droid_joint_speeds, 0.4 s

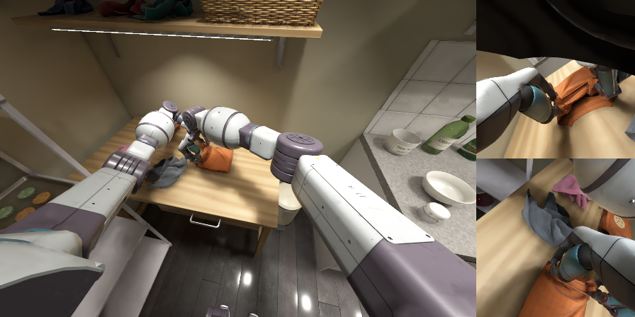R joints 85 -12 -88 52 79 -68 -26, 654 345 880, -1 -34 -94, 0 94 -34, 0, tips 23 51 152, 29 70 155, 6 67 154. L joints 64 29 -20 40 90 -97 -97, 787 348 879, 0 -34 -94, 0 94 -34, 0, tips 23 -53 151, 31 -72 155, 6 -66 152. Torso joints 533. Base. Head 12 48. Camera 151 16 1507, 66 14 -74, 21 -98 0

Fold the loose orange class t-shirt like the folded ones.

[-0.02, -0.10, -0.02, -0.17, 0.00, -0.04, -0.05, 1.00, 0.000, 0.000, 0.000, 0.000, 0.000, 0.000, 0.000, 0.000, 0.000, 0.05, -0.03, 0.01, -0.18, 0.01, -0.02, -0.12, 1.00, 0.000, 0.000, 0.000, 0.000, 0.000, 0.000, 0.000, 0.000, 0.000, 0.000, 0.000, 0.000, 0.000, 0.00, 0.00]
